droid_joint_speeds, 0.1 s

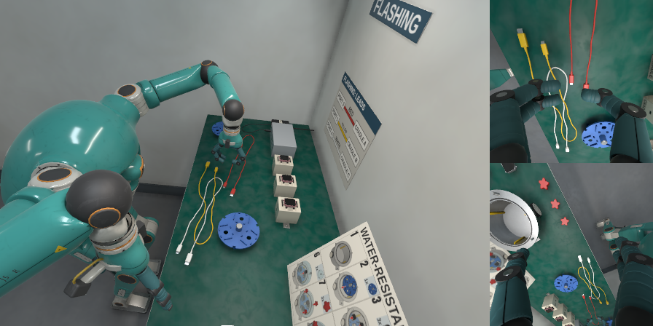R joints 118 118 -57 112 120 -116 -123, 337 -428 278, -1 0 -100, -90 43 0, 126, tips 0 -75 146, 12 74 147, -12 74 147. L joints 123 64 -81 109 104 -87 -122, 476 128 108, -1 0 -100, 97 -24 -1, 27, tips 0 22 129, 12 -22 131, -12 -22 131. Torso joints 370. Base. Camera 499 -629 769, 4 76 -65, 99 3 10

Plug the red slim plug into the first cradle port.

[0.00, 0.00, 0.00, 0.00, 0.00, 0.00, 0.00, 0.00, 0.000, 0.000, 0.000, 0.000, 0.000, 0.000, 0.000, 0.000, 0.000, -0.31, 0.20, -0.09, 0.17, -0.28, 0.24, 0.03, 0.78, 0.000, 0.017, 0.009, 0.000, 0.053, 0.010, 0.000, 0.053, 0.010, 0.000, 0.000, 0.000, 0.00]
